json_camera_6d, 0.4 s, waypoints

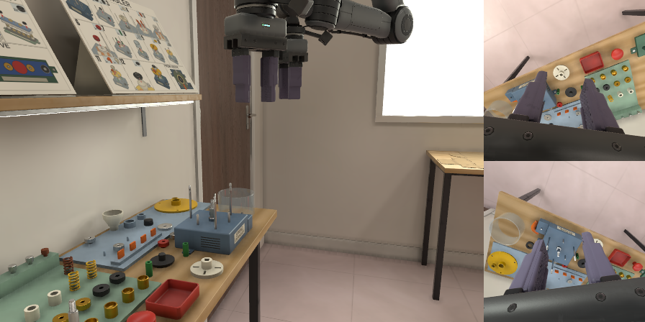R 115 -163 873, 1 98 19, 29 18 -94, 45. L 23 -111 603, 1 98 19, -80 12 -59, 44. Base. Camera 383, -1 -98 -19
{"right": {"position": [0.115, -0.163, 0.873], "rotation": [0.958, -0.065, 0.278, 0.285, 0.180, -0.941], "gripper": 0.045}, "left": {"position": [0.023, -0.111, 0.603], "rotation": [0.597, 0.151, -0.788, -0.802, 0.119, -0.585], "gripper": 0.044}, "base": [0.000, 0.000, 0.000]}

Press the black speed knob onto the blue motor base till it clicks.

{"right": {"position": [0.115, -0.163, 0.874], "rotation": [0.962, -0.059, 0.265, 0.271, 0.175, -0.947], "gripper": 0.045}, "left": {"position": [0.023, -0.111, 0.604], "rotation": [0.597, 0.150, -0.788, -0.802, 0.120, -0.585], "gripper": 0.044}, "base": [0.106, -0.046, 0.001]}
